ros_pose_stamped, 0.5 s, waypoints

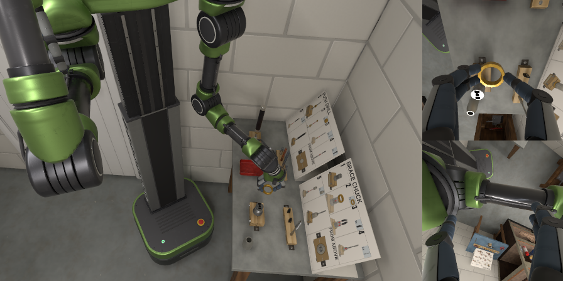R 213 -266 1704, 0 0 -100, 100 0 0, 126, tips 0 -75 146, 12 74 147, -12 74 147. L 400 333 938, -1 -1 -100, 59 81 -1, 38, tips 0 27 144, 12 -28 146, -12 -29 146. Camera 796 -236 2034, -53 34 -78, 49 87 4
right_pose: {position: {x: 0.2127, y: -0.2660, z: 1.7044}, orientation: {x: -0.707, y: -0.707, z: 0.000, w: 0.001}}
right_gripper: {position: 0.1261}
right_thumb: {thumb_x: 0.0000, thumb_y: -0.0748, thumb_z: 0.1456}
right_index: {index_x: 0.0115, index_y: 0.0736, index_z: 0.1467}
right_middle: {middle_x: -0.0115, middle_y: 0.0736, middle_z: 0.1467}
left_pose: {position: {x: 0.4004, y: 0.3335, z: 0.9377}, orientation: {x: -0.312, y: -0.950, z: 0.005, w: 0.004}}
left_gripper: {position: 0.0384}
left_thumb: {thumb_x: 0.0000, thumb_y: 0.0272, thumb_z: 0.1442}
left_index: {index_x: 0.0115, index_y: -0.0279, index_z: 0.1464}
left_middle: {middle_x: -0.0115, middle_y: -0.0288, middle_z: 0.1465}

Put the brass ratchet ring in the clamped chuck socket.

right_pose: {position: {x: 0.2128, y: -0.2660, z: 1.7044}, orientation: {x: -0.708, y: -0.707, z: 0.000, w: 0.001}}
left_pose: {position: {x: 0.4422, y: 0.2637, z: 0.9338}, orientation: {x: -0.356, y: -0.934, z: 0.009, w: 0.001}}
left_gripper: {position: 0.0234}
left_thumb: {thumb_x: 0.0000, thumb_y: 0.0019, thumb_z: 0.1351}
left_index: {index_x: 0.0115, index_y: -0.0061, index_z: 0.1395}
left_middle: {middle_x: -0.0115, middle_y: -0.0069, middle_z: 0.1396}
